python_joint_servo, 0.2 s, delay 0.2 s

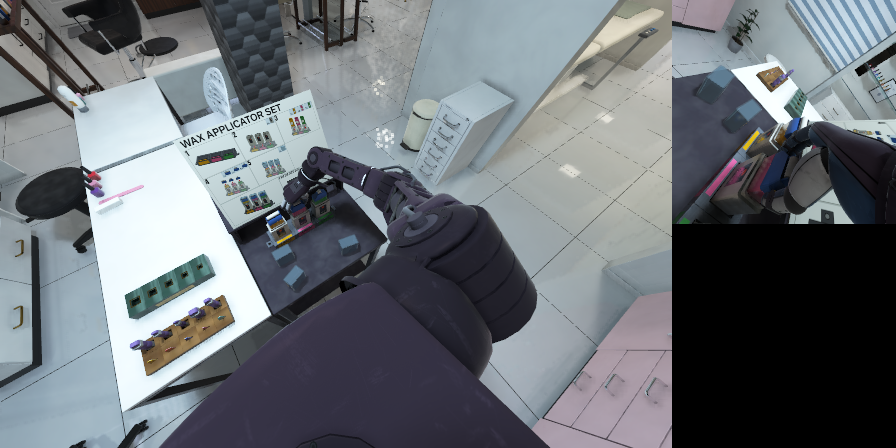R joints 30 40 -35 63 89 -64 -90, 496 -245 142, 14 1 -99, 18 98 4, 44, tips 12 9 104, 19 66 105, 5 66 104, -9 36 47, -18 35 43. Torso joints 815. Base. Head -44 61. Camera 94 -47 783, 35 -34 -87, -69 -72 0
arm.servo_j([0.531, 0.691, -0.603, 1.093, 1.550, -1.123, -1.566])
arm.gripper.move(0.044)
arm.move_thumb(0.012, 0.009, 0.104)
arm.move_index(0.019, 0.066, 0.105)
arm.move_middle(0.005, 0.066, 0.104)
arm.move_ring(-0.009, 0.036, 0.047)
arm.move_little(-0.018, 0.035, 0.043)
torso.move(0.815)
base.move(0.000, 0.000, 0.000)
head.move(-0.766, 1.064)

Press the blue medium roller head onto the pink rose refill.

arm.servo_j([0.529, 0.696, -0.605, 1.106, 1.546, -1.130, -1.551])
arm.gripper.move(0.029)
arm.move_thumb(0.015, 0.041, 0.097)
arm.move_index(0.018, 0.051, 0.102)
arm.move_middle(0.005, 0.052, 0.101)
torso.move(0.814)
